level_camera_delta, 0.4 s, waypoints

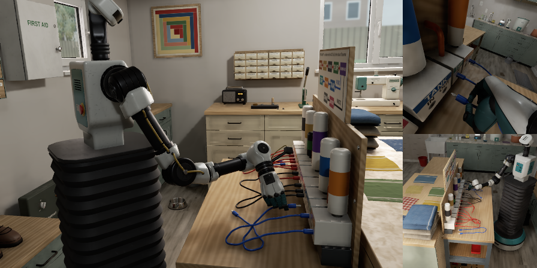R 274 521 1074, 37 93 -5, -11 -1 -99, 0, tips 18 35 106, 19 50 109, 7 46 62, -10 43 56, -22 42 51. Base. Camera 593, -1 22 98, 100 4 0

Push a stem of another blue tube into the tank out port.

R503500498501501505500t502515492i504485489m500500499r500500500l500500500 B500500500
